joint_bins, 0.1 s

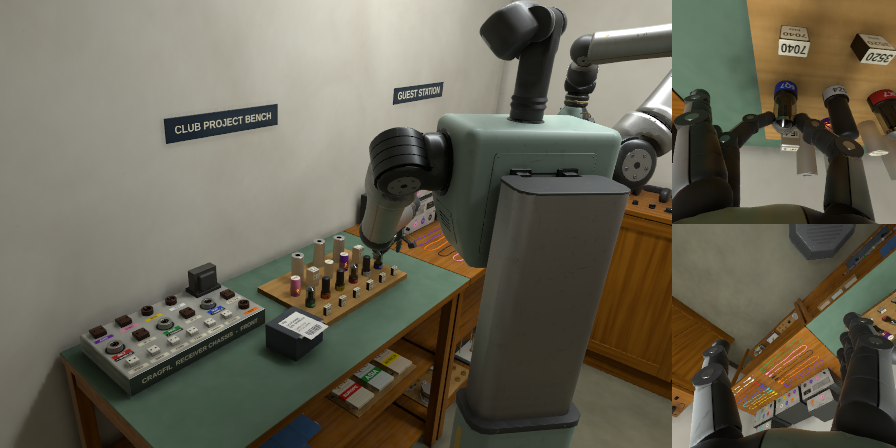R joints -9 137 24 121 -69 44 54, 416 -340 500, 0 0 -100, 0 100 0, 126, tips 0 -75 145, 23 74 147, 0 74 147, -23 74 147. L joints 40 -1 -40 54 4 -80 -17, 700 95 78, 32 27 -91, -66 75 -1, 21, tips 0 21 143, 23 -86 142, 0 -18 145, -23 -84 143. Torso joints 870. Base. Camera -843 501 845, 91 -14 -38, -14 -99 4

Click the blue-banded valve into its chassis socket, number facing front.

128 128 128 128 128 128 128 255 128 128 128 128 128 128 128 128 128 128 128 128 128 128 128 129 128 127 128 13 128 128 128 128 127 127 128 128 128 128 128 128 128 128 128 128
